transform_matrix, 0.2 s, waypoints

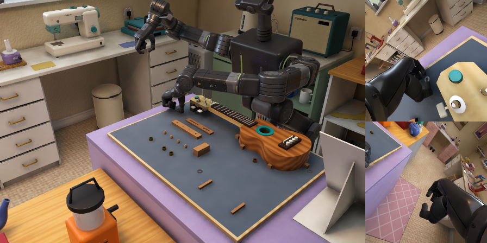R 424 -386 179, 0 0 -100, 100 0 0, 10, tips 18 29 107, 18 65 107, 6 44 74, -10 40 66, -22 39 59. L 486 -92 13, 0 1 -100, 0 100 1, 9, tips 18 -30 106, 18 -64 108, 6 -43 74, -9 -40 66, -21 -39 59. Base. Camera 1245 870 686, -55 -66 -51, -77 64 -1
right matrix: -0.005 1.000 0.000 0.424 1.000 0.005 0.002 -0.386 0.002 0.000 -1.000 0.179; gripper: 0.010; thumb: 0.018 0.029 0.107; index: 0.018 0.065 0.107; middle: 0.006 0.044 0.074; ring: -0.010 0.040 0.066; little: -0.022 0.039 0.059
left matrix: -1.000 0.000 0.000 0.486 0.000 1.000 0.005 -0.092 0.000 0.005 -1.000 0.013; gripper: 0.009; thumb: 0.018 -0.030 0.106; index: 0.018 -0.064 0.108; middle: 0.006 -0.043 0.074; ring: -0.009 -0.040 0.066; little: -0.021 -0.039 0.059
base: 0.000 0.000 0.000

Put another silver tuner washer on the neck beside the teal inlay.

right gripper: 0.011; thumb: 0.018 0.029 0.106; index: 0.017 0.065 0.107; middle: 0.006 0.044 0.073; little: -0.021 0.039 0.059
left matrix: -1.000 -0.009 0.002 0.486 -0.009 1.000 -0.007 -0.092 -0.002 -0.007 -1.000 0.006; thumb: 0.017 -0.030 0.106; index: 0.018 -0.064 0.107; little: -0.021 -0.039 0.060
